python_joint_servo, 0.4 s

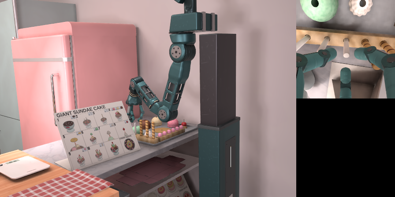R joints 2 12 122 -16 -97 -161, 462 -43 134, 0 0 -100, -88 47 0, 33, tips 0 -25 153, 21 12 153, -21 12 153. Torso joints 751. Base. Camera -756 1314 563, 62 -76 -16, -78 -63 -4
arm.servo_j([0.033, 0.215, 2.121, -0.288, -1.687, -2.815])
arm.gripper.move(0.033)
arm.move_thumb(0.000, -0.025, 0.153)
arm.move_index(0.021, 0.012, 0.153)
arm.move_middle(-0.021, 0.012, 0.153)
torso.move(0.751)
base.move(0.000, 0.000, 0.000)

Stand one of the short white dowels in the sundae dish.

arm.servo_j([0.035, 0.170, 2.067, -0.285, -1.592, -2.789])
arm.gripper.move(0.016)
arm.move_thumb(0.000, -0.016, 0.153)
arm.move_index(0.013, 0.007, 0.153)
arm.move_middle(-0.013, 0.007, 0.153)
